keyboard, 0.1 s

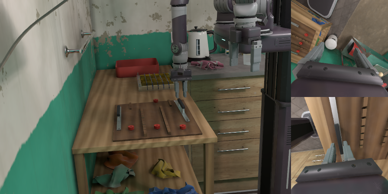R 139 483 1535, 0 100 0, -99 0 -11, 26. L 307 254 1093, 1 100 0, 41 0 -91, 94. Base. Camera 571, -2 30 95, 100 6 0

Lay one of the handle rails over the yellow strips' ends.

-
